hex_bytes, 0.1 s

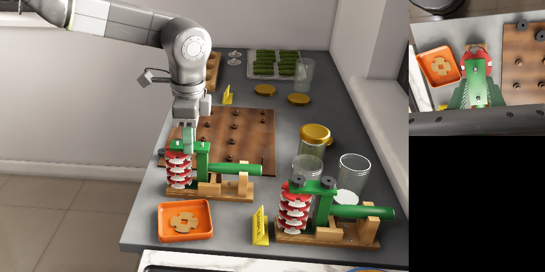R -36 460 667, 0 100 0, 11 0 99, 31. Base. Camera 596, 0 55 83, 100 1 0

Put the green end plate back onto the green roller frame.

8008008008008008009A3800800800
